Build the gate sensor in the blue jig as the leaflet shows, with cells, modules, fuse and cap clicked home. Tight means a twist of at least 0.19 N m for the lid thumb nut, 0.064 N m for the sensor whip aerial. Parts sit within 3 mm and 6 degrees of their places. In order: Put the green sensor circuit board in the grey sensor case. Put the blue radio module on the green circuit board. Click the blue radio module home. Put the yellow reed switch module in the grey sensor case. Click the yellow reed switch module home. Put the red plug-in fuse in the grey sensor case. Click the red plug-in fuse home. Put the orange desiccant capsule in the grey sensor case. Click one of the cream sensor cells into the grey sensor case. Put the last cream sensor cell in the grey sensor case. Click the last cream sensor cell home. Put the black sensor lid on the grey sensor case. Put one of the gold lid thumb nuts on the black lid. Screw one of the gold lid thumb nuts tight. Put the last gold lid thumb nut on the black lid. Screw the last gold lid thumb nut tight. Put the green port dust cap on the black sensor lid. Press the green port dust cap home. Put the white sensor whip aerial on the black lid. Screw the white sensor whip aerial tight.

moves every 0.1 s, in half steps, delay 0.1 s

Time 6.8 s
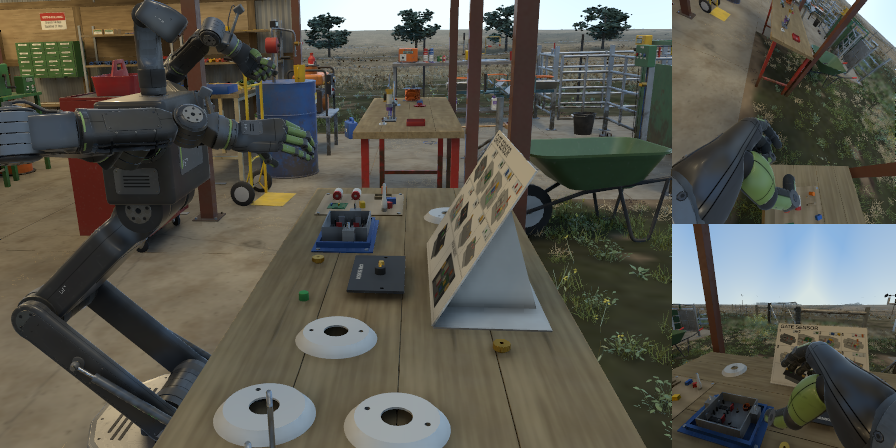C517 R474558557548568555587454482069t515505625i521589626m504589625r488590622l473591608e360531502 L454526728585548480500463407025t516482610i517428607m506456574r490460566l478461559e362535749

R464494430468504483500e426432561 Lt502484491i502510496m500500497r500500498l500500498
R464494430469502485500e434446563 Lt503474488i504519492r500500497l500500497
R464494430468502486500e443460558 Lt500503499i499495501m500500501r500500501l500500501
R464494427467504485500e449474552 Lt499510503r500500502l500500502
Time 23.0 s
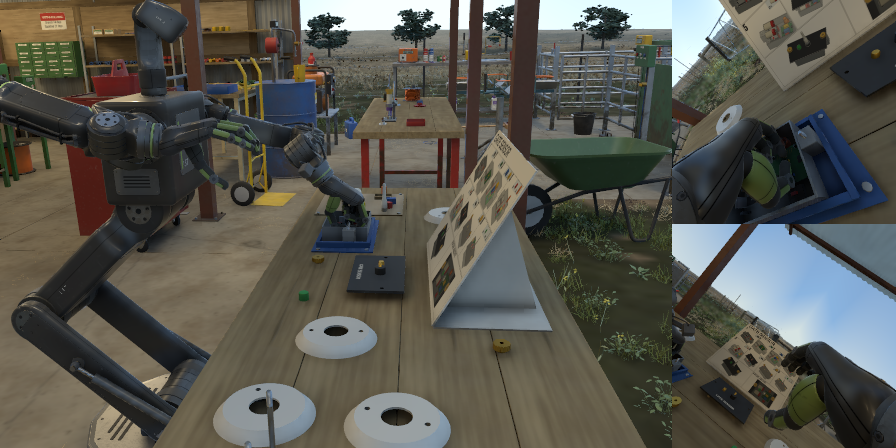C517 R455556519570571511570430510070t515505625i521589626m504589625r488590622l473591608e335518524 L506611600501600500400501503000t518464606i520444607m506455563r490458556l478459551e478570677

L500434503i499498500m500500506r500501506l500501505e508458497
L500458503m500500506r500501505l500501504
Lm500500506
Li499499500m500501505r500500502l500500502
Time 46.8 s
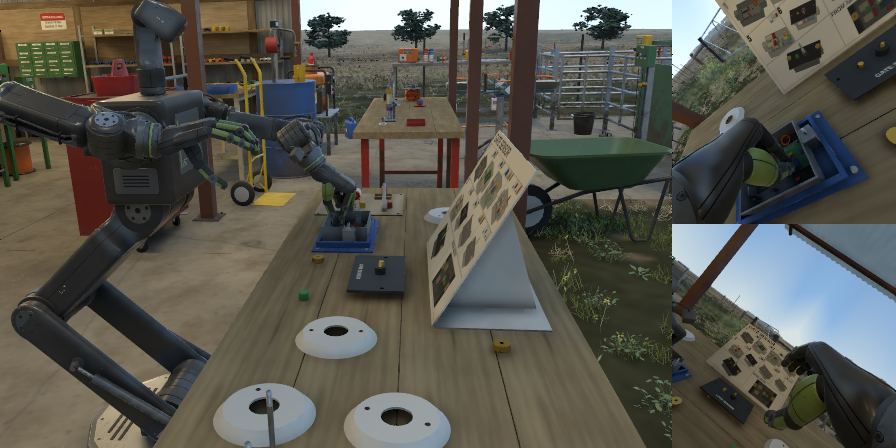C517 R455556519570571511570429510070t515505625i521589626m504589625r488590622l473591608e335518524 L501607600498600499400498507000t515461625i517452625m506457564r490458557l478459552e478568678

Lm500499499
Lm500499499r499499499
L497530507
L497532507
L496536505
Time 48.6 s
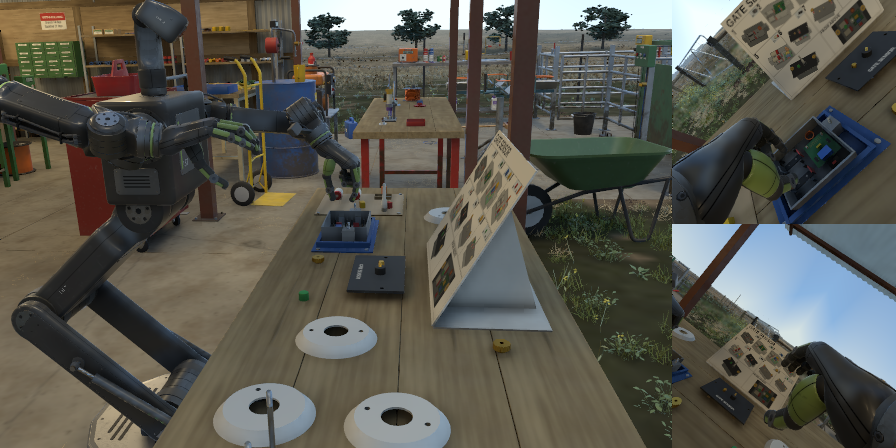C517 R455556519570571511570429511070t515505625i521589626m504589625r488590622l473591608e335518524 L504596617499600499407499537020t515478624i515429625m506457574r490460565l478460557e477563701

L518500569498538497500
L518500569498538497500l500500501
L516500570496540498500
L516498570496540498500
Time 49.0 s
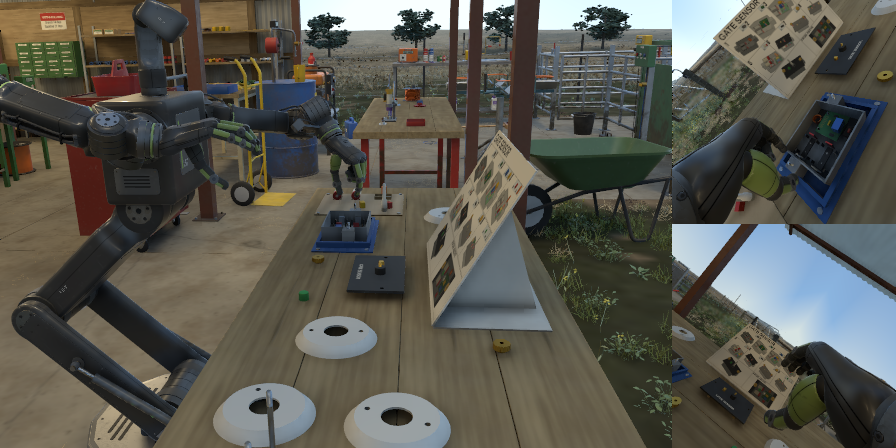C517 R455556519570571511570429510070t515505625i521589626m504589625r488590622l473591608e335518524 L507596631500600497422502562021t515479624i515428625m506457574r490460566l478460558e469565720

L518500569498538497500e459494567
L518500569499538498500
L518500569499538498500
L516500570498538497500
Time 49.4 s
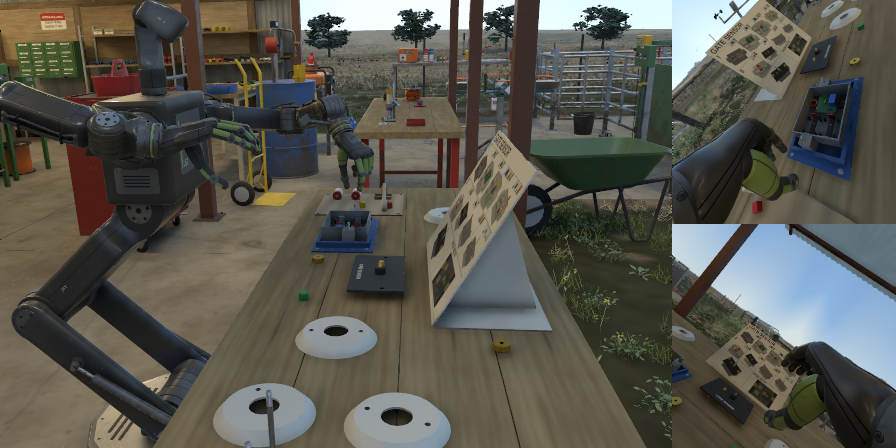C517 R455556519570571511570430510070t515505625i521589626m504589625r488590622l473591608e335518524 L510596644501600495439504579021t515479624i515428625m506457574r490460566l478460558e462564730

L516500570498540497500
L518502569498540497500
L516502567498540497500
L517506564498538497500
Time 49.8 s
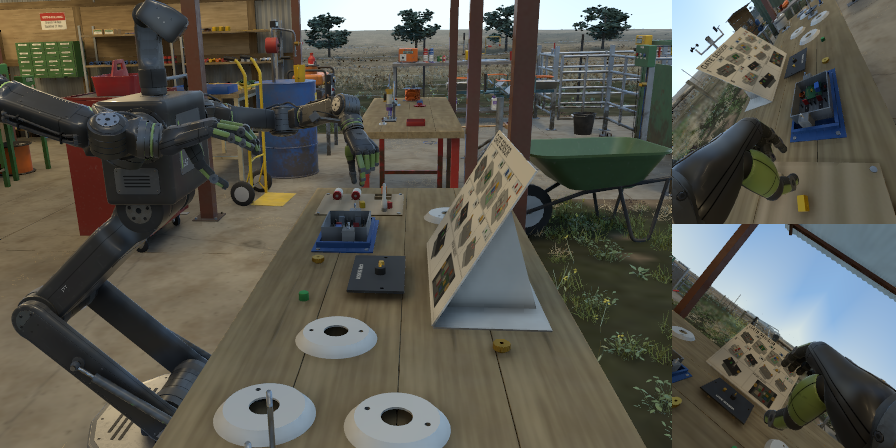C517 R455556519570571511570429511070t515505625i521589626m504589625r488590622l473591608e335518524 L514596661501600492468508594021t515479624i515428625m506457574r490460566l478460558e455565738

L514528549499536498500l501501501
L508548531499532498500
L502534513499520498500
L501512504
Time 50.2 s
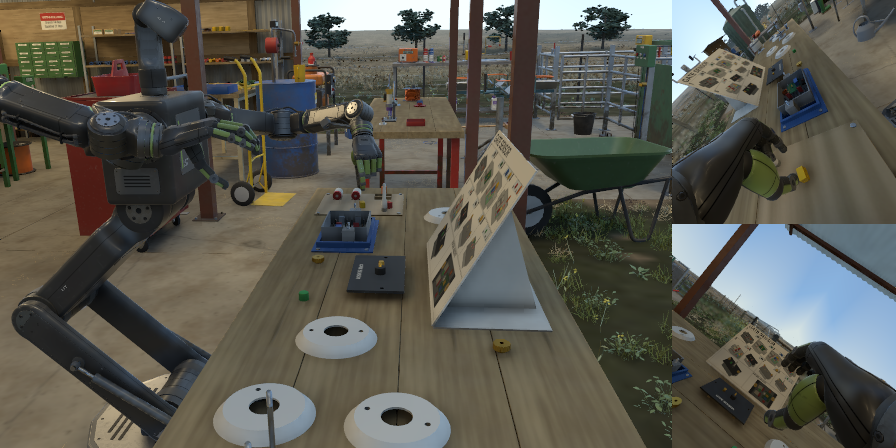C517 R455556519570571511570430511070t515505625i521589626m504589625r488590622l473591608e335518524 L515603668501600490489510599021t515479624i515428625m506457574r490460566l479461559e455569737

hold
hold
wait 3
L504524502502496499500
L505548504502492499500
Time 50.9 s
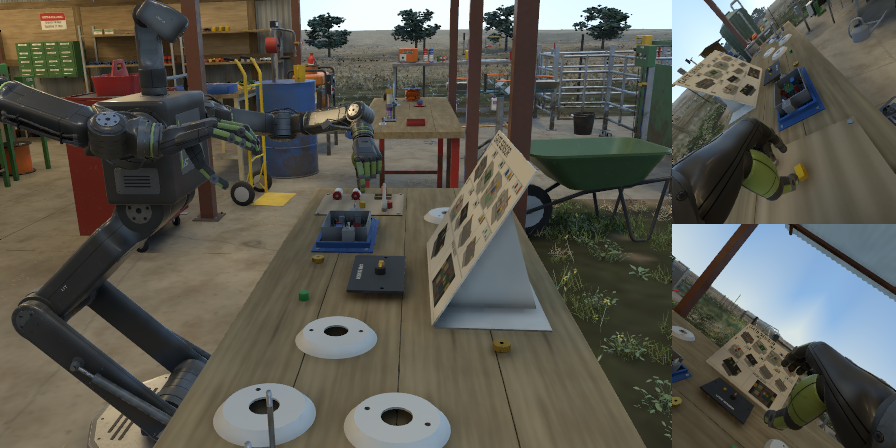C517 R455556519570571511570430511070t515505625i521589626m504589625r488590622l473591608e335518524 L515603668501600491489509599021t515479624i515428625m506457574r490460566l479461559e455569737

L504552505
L502538503e496510501
L502520499e498502501
hold
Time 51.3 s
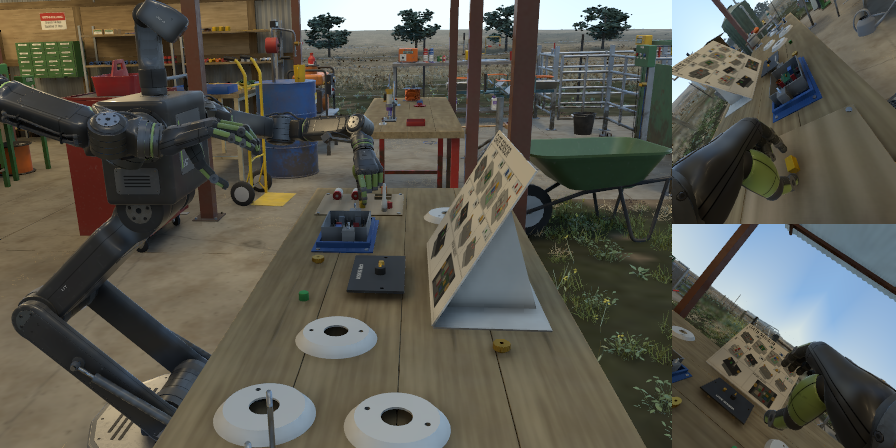C517 R455556519570571511570430511070t515505625i521589626m504589625r488590622l473591608e335518524 L516614669501600492486508599021t515479624i515428625m506457574r490460566l479461559e454572737

hold
hold
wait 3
Lt500495500i500505500
hold
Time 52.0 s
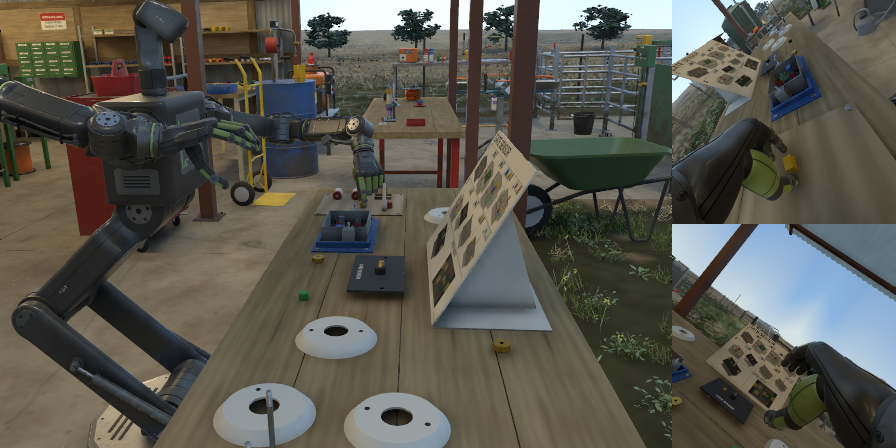C517 R455556519570571511570430511070t515505625i521589626m504589625r488590622l473591608e335518524 L516614669502600492486509599021t515478624i515428625m506457574r490460566l479461559e454572737

Lt500495500i500505500
Lt500495500i500505500
Lt500496500i500505500
Lt500496500i500505500
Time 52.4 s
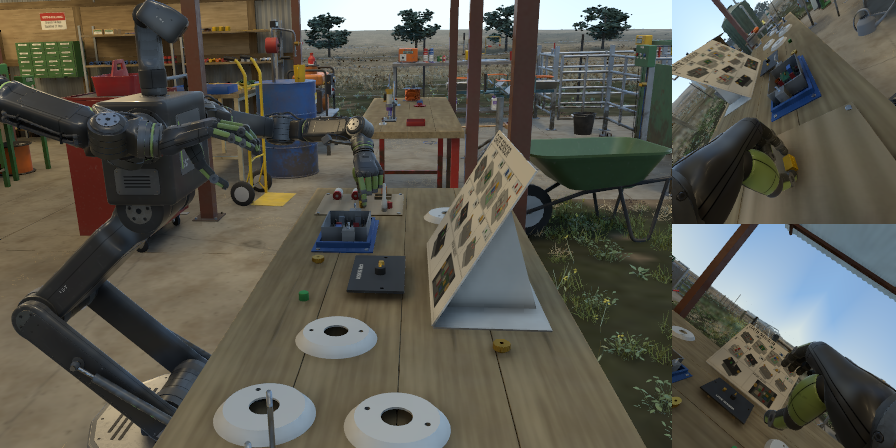C517 R455556519570571511570430511070t515505625i521589626m504589625r488590622l473591608e335518524 L516614669502600492486509599011t515472624i515434626m506457574r490460566l479461559e454572737

Lt500496500i500506500
Lt500497499i500504499
Lt501492497i502508497m500500498r500499498l500500498
Lt501487496i502512495m500500497r500500497
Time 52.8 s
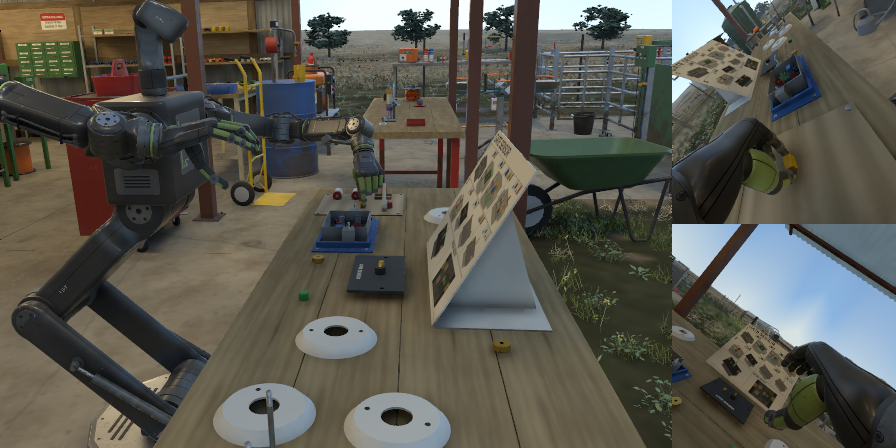C517 R455556519570571511570430511070t515505625i521589626m504589625r488590622l473591608e335518524 L516614669502600492486509599009t515471625i515437626m506457574r490460566l479461559e454572737

Lm500500497l501500497
Lm500500497r500500497l501499497
Lm500500497r500500497
Lt502487496i502511497m500500497l501499498
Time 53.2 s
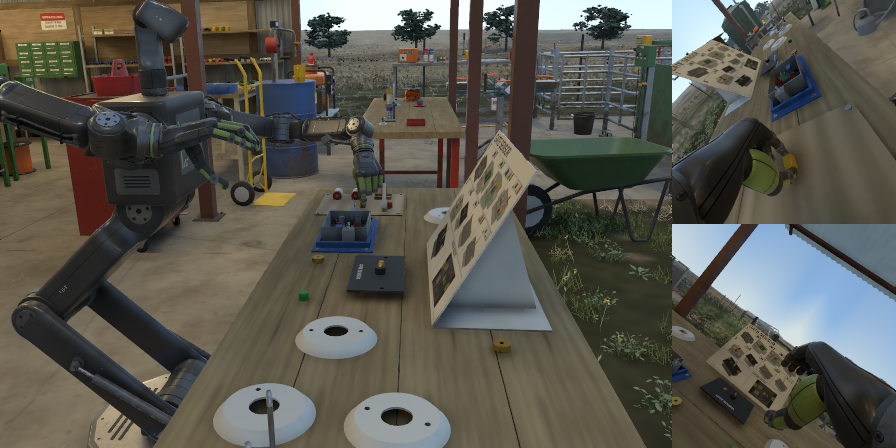C517 R455556519570571511570430511070t515505625i521589626m504589625r488590622l473591608e335518524 L516614669502600492486509599008t515470624i515438625m507457571r490460563l479461556e454572737

Lm500500497r500500497l500500498
hold
Lt501488497m500500497r500499497l500500498
hold
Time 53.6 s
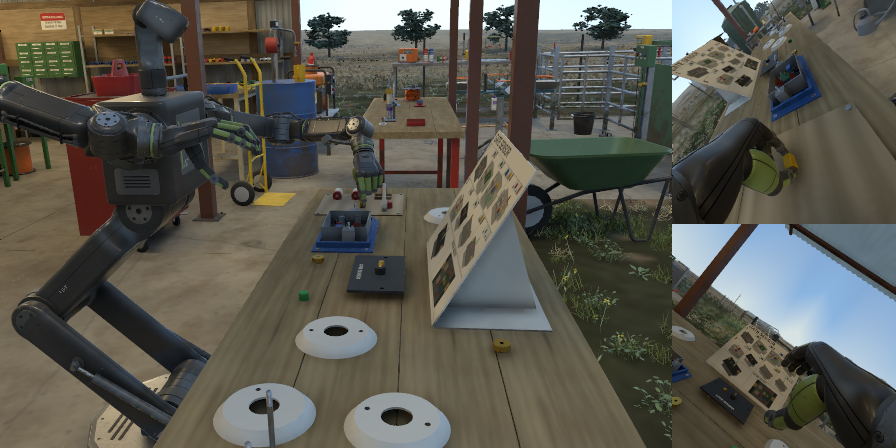C517 R455556519570571511570430511070t515505625i521589626m504589625r488590622l473591608e335518524 L516614669502600492486509599007t515469624i516437625m507456566r490460559l479460553e454572737

Lm500500497r500499498l500499498
hold
hold
L501486502m500499499r500499499l500499499
L501468502
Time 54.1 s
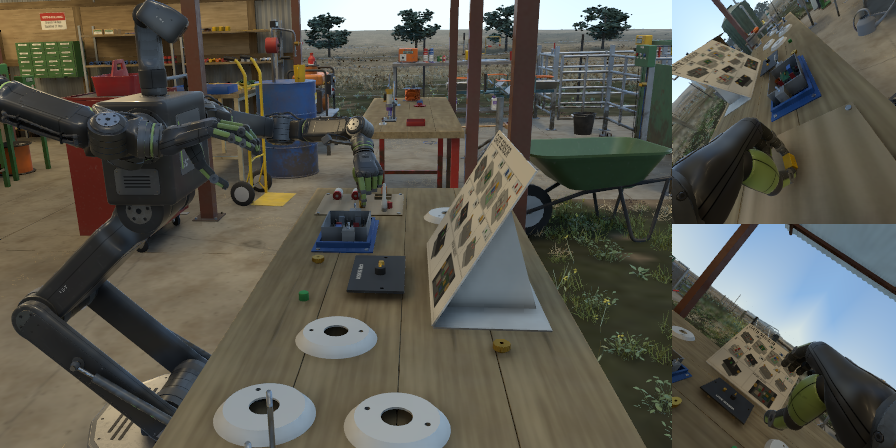C517 R455556519570571511570430511070t515505625i521589626m504589625r488590622l473591608e335518524 L516614669502600492486509599008t515469624i516437625m507456564r490459557l478459551e454572737

L499438498
L497420490r499499499
L493430460500504500500
L488456429501506502500
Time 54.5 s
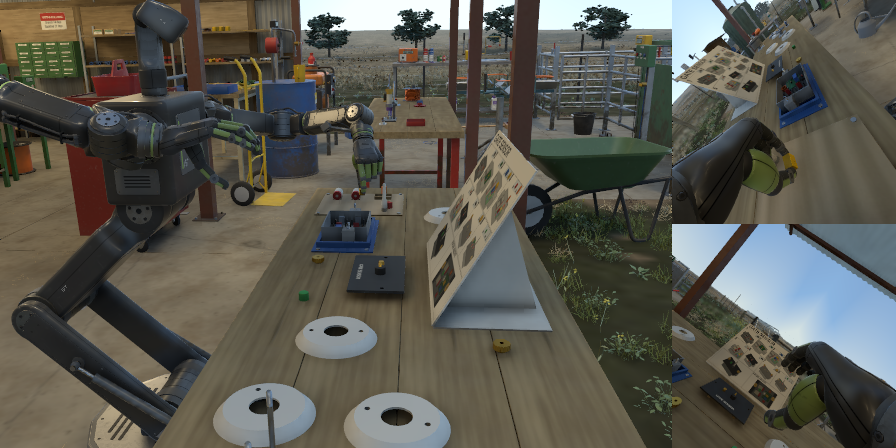C517 R455556519570571511570430511070t515505625i521589626m504589625r488590622l473591608e335518524 L516602668502600491486509599008t515469624i516437625m507455563r490458556l478458551e455568737

L486480409501508502500e538492457
L486492402498508501500e539496452
L484498400498508501500e537500449
L484500400500510500500
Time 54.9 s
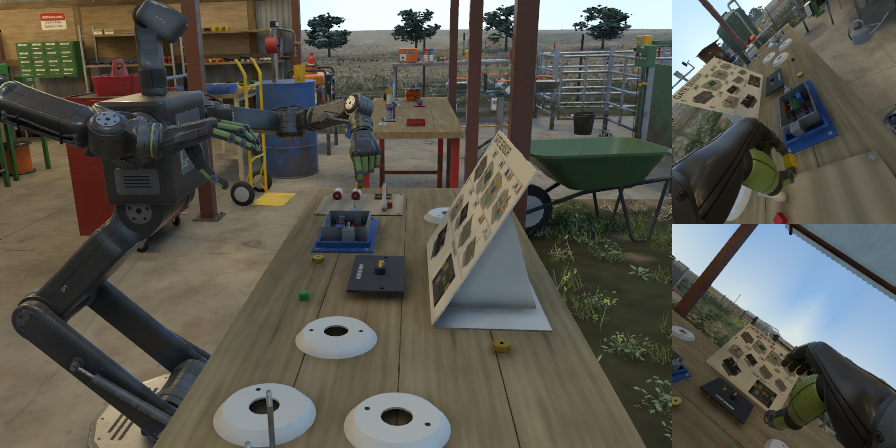C517 R455556519570571511570430510070t515505625i521589626m504589625r488590622l473591608e335518524 L514596650500600491491509599008t515469624i516437625m507455563r489458556l478458551e463566728

L484498400499510498500
L483498401499508498500
L484498403500508500500
L483498401498508501500
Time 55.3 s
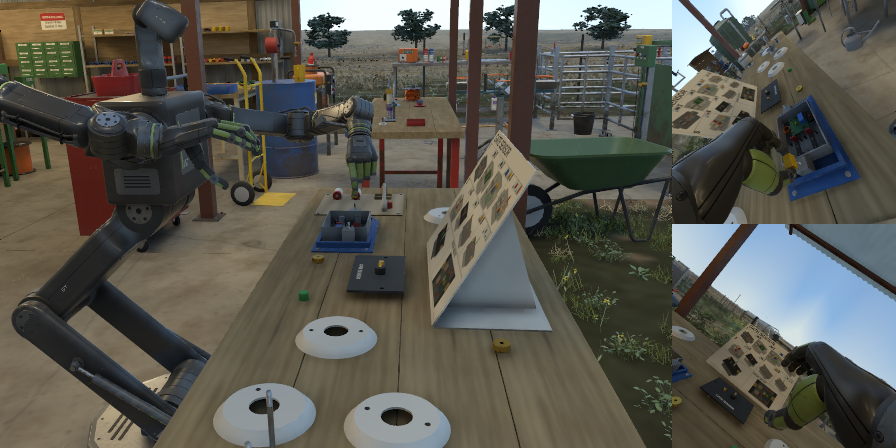C517 R455556519570571511570430510070t515505625i521589626m504589625r488590622l473591608e335518524 L511596628500600492498508600008t515469624i516437625m507455563r489458556l478458551e471567715

L484498403498508501500
L485502407500508500500e521492423
L487518428499508498500e512498442
R500498503 L492534451499506498500e503514460
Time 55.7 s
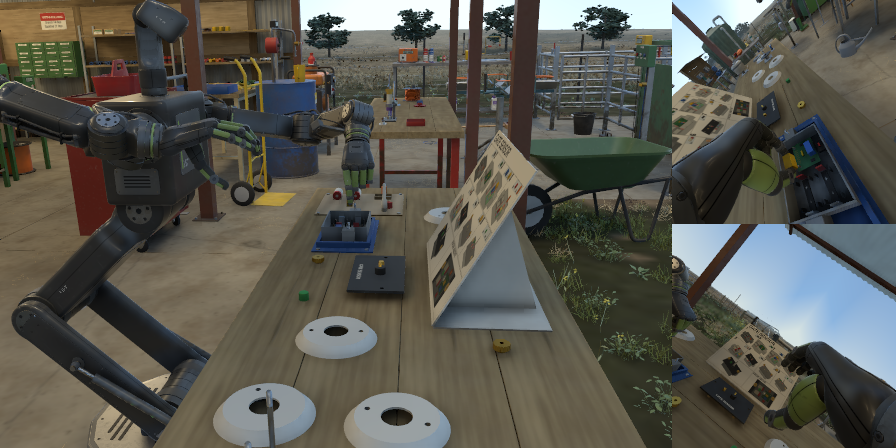C517 R455556519570571511570430510070t515505625i521589626m504589625r488590622l473591608e335518524 L507597604499600492505508600008t515469624i516437625m507455563r489458556l478458551e477566695

L498546480
L499546496498502501500
L500528503
hold
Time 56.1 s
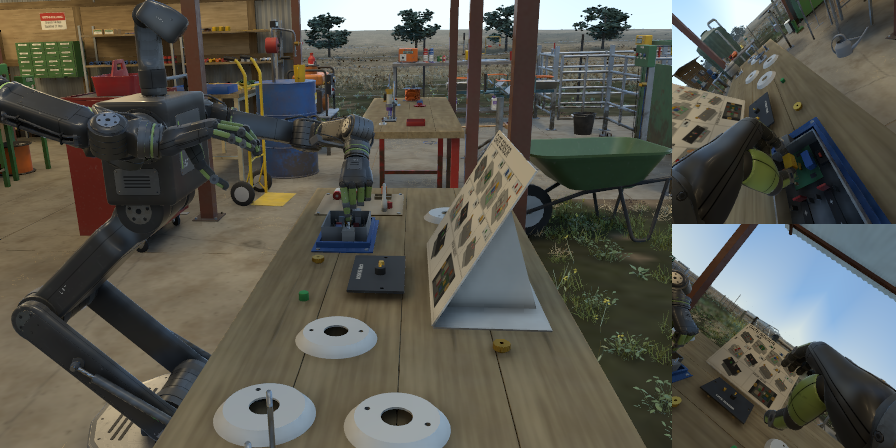C517 R455556519570571511570430510070t515505625i521589626m504589625r488590622l473591608e335519524 L507606600499600492508508599008t515469624i516437625m507455563r489458556l478458551e477570692

hold
hold
hold
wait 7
L500504500500502500500
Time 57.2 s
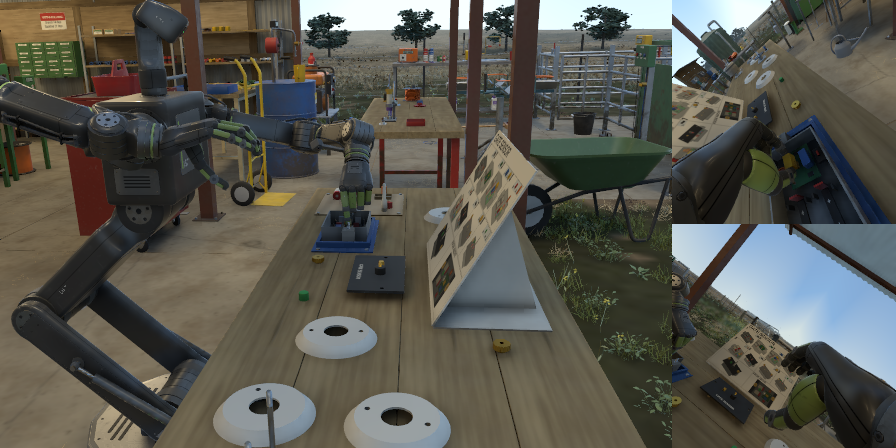C517 R455556519570571511570430510070t515505625i521589626m504589625r488590622l473591608e335518524 L507607600499600491508509599008t515469624i516437625m507455563r489458556l478458551e477571692

L500510497500504500500
L499514498
L499512498500502500500
L498508501
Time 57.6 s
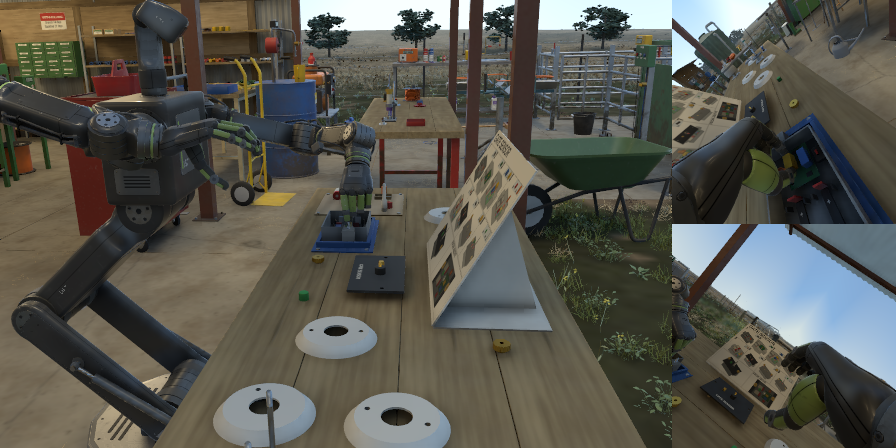C517 R455556519570571511570430510070t515505625i521589626m504589625r488590622l473591608e335518524 L507609599498600492510508599008t515469624i516437625m507455563r489458556l478458551e477572691

hold
hold
hold
hold
